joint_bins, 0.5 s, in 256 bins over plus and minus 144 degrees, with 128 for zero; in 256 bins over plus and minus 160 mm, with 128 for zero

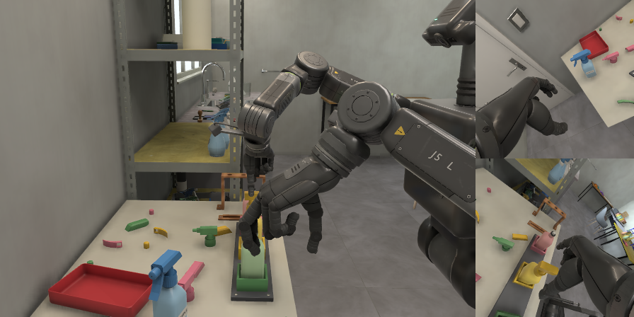R joints 118 16 -120 90 103 -105 158, 468 -157 217, -1 -1 -100, -9 -100 1, 68, tips 15 -10 124, 15 104 124, 6 43 74, -10 40 66, -21 39 60. L joints 75 74 -48 121 73 -88 43, 429 329 292, 0 0 -100, -100 0 0, 68, tips 15 -5 124, 24 -88 125, 6 -89 125, -10 -40 66, -22 -39 59. Torso joints 297. Base. Camera 485 856 564, 2 -96 -26, -100 -2 0

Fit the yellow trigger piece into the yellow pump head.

128 124 125 115 135 125 127 81 128 145 128 128 111 129 128 128 128 128 128 128 128 128 128 128 128 128 128 128 128 128 181 128 128 128 128 128 128 128 128 128 128 128 128 128 128 128 127 128 128 128
